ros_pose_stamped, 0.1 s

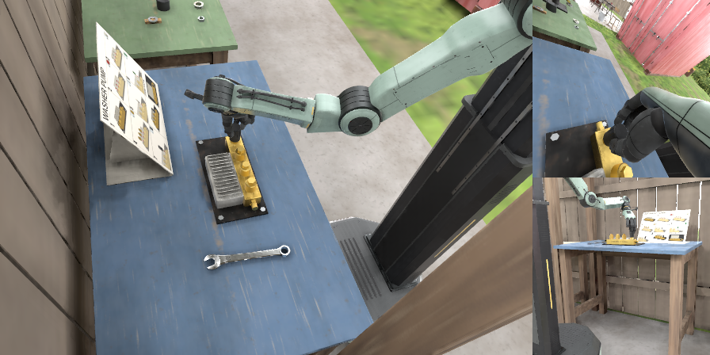R 562 -296 959, 0 0 -100, -73 -68 0, 26, tips 21 33 149, 31 78 150, 8 78 150, -13 52 67. Base. Camera 806 489 1817, -26 -54 -80, -95 30 11
pose: {position: {x: 0.5625, y: -0.2957, z: 0.9593}, orientation: {x: -0.916, y: 0.401, z: 0.000, w: 0.000}}
gripper: {position: 0.0261}
thumb: {thumb_x: 0.0205, thumb_y: 0.0328, thumb_z: 0.1485}
index: {index_x: 0.0311, index_y: 0.0778, index_z: 0.1498}
middle: {middle_x: 0.0084, middle_y: 0.0782, middle_z: 0.1496}
ring: {ring_x: -0.0134, ring_y: 0.0516, ring_z: 0.0669}
base: {forward: 0.0000, left: 0.0000, turn_left: 0.000}

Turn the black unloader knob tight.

pose: {position: {x: 0.5625, y: -0.2958, z: 0.9591}, orientation: {x: -0.920, y: 0.393, z: 0.000, w: 0.000}}
gripper: {position: 0.0112}
thumb: {thumb_x: 0.0205, thumb_y: 0.0408, thumb_z: 0.1465}
index: {index_x: 0.0301, index_y: 0.0738, index_z: 0.1488}
middle: {middle_x: 0.0084, middle_y: 0.0752, middle_z: 0.1486}
ring: {ring_x: -0.0134, ring_y: 0.0516, ring_z: 0.0668}
base: {forward: 0.0001, left: 0.0000, turn_left: 0.000}
